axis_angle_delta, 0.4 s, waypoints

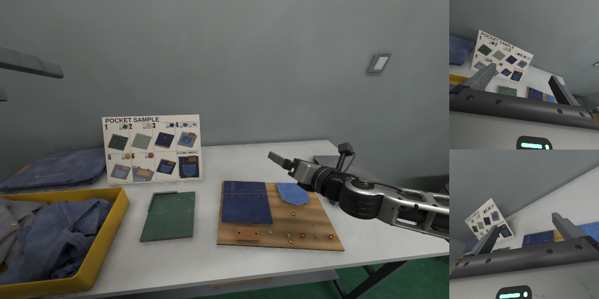R 491 -275 1046, 95 18 -25, 6 -91 -41, 110. L 446 243 1301, 87 -31 -38, -20 -93 30, 110. Base. Camera 127 -16 1361, 81 -15 -57, -18 -98 0

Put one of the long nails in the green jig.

right position: -4.5 -9.5 -8.2; rotation: -0.43 0.57 -0.70 27.4
left position: 0.0 0.0 0.0
base: 0.0 0.0 0.0
